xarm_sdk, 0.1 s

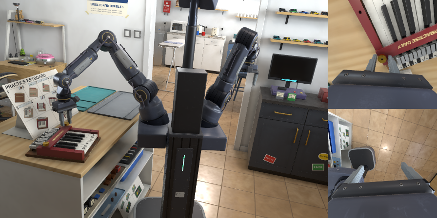R 285 -426 1108, 0 0 -100, 0 -100 0, 110. L -56 603 931, -1 -3 -100, -78 62 -1, 32. Base. Camera -1402 216 1544, 93 -8 -35, -5 -100 8
right.set_servo_cartesian([285.4, -425.7, 1108.3, -180.0, 0.1, 0.0])
right.set_gripper_position(850)
left.set_servo_cartesian([-56.3, 602.7, 931.3, -179.4, -1.8, -128.3])
left.set_gripper_position(250)
base.move(0.0, 0.0, 0.0)

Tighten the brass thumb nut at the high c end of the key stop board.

right.set_servo_cartesian([285.4, -425.6, 1108.4, -180.0, 0.1, 0.0])
left.set_servo_cartesian([-55.0, 602.9, 930.7, -179.9, -1.0, -128.3])
left.set_gripper_position(297)
base.move(-0.2, 0.0, 0.0)
